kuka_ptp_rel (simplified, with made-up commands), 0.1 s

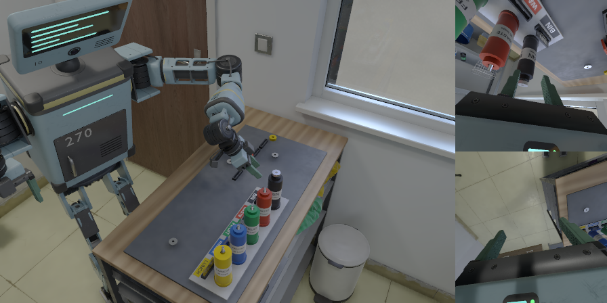R joints 125 68 -80 117 -72 108 -137, 375 -333 358, 9 1 -100, -17 99 0, 110. L joints 109 47 -102 103 55 -92 108, 554 336 185, 40 47 -79, -76 65 -1, 44. Torso joints 490. Base. Camera 1141 -373 1025, -55 54 -64, 70 72 0

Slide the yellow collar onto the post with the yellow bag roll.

R: PTP_REL {A1 0.09, A2 0.03, A3 0.07, A4 0.05, A5 0.06, A6 0.06, A7 0.05}
L: PTP_REL {A1 0.15, A2 3.11, A3 -0.92, A4 1.95, A5 -0.55, A6 -0.23, A7 1.93}
